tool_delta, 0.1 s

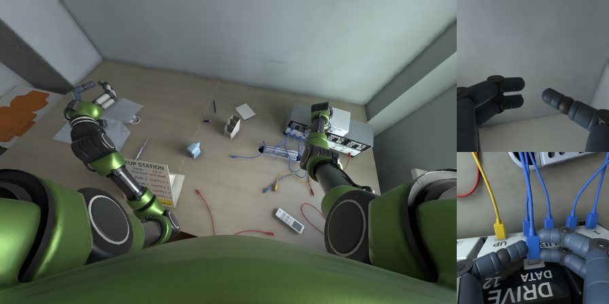R 504 815 532, -8 99 9, -92 -11 38, 10, tips 0 -13 127, 12 14 133, -12 13 128. L -436 341 440, 9 -13 99, -99 -11 8, 20, tips 0 19 129, 12 -18 130, -12 -18 130. Base. Head 0 62. Camera 1654, -1 89 46, 100 1 0

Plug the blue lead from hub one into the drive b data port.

R494502494500499500490t500513492i500490495m500485490 L500500501t500500500i500500500m500500500 B500500500 E500500
